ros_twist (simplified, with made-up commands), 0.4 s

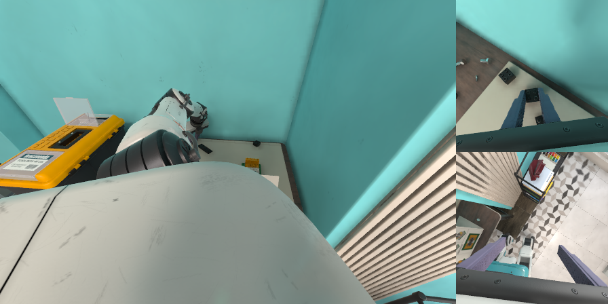R 343 -144 419, 0 0 -100, 0 -100 0, 128. L 129 911 35, -16 44 -88, 94 34 0, 30. Base. Head 73 40. Camera 94 81 607, 22 74 -64, 96 -29 0

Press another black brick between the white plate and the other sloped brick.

right_twist: {linear: {x: 0.000, y: 0.000, z: 0.000}, angular: {x: 0.00, y: 0.00, z: 0.00}}
right_gripper: {position: 0.128}
left_twist: {linear: {x: 0.005, y: -0.008, z: 0.046}, angular: {x: 0.00, y: 0.00, z: -0.01}}
left_gripper: {position: 0.000}
cmd_vel: {linear: {x: 0.000, y: 0.000}, angular: {z: 0.000}}
head: {pan: 0.00, tilt: 0.00}
